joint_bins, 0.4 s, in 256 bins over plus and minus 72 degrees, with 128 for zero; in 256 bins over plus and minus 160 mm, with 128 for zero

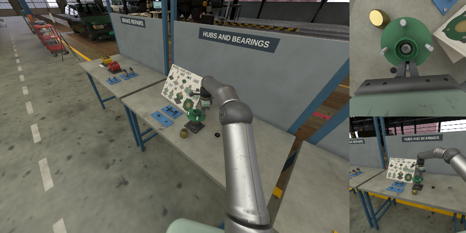R joints -8 55 10 51 -8 74 92, 715 147 128, 0 1 -100, 97 23 0, 9. Torso joints 539. Camera 16 170 698, 73 17 -67, 23 -97 0

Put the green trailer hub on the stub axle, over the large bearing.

128 130 128 130 128 124 128 0 128
